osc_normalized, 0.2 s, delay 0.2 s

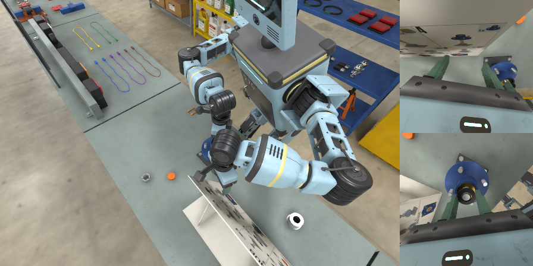R 377 159 156, 0 0 -100, -58 -82 -1, 40. L 465 344 198, 0 1 -100, -2 -100 -1, 76. Base. Camera 653 605 882, -24 -55 -80, -92 40 0

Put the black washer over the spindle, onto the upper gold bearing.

[0.001, 0.000, -0.032, 0.000, 0.000, 0.000, 0.45, 0.000, 0.000, 0.000, 0.000, 0.000, 0.000, -0.38, 0.000, 0.000, 0.000]
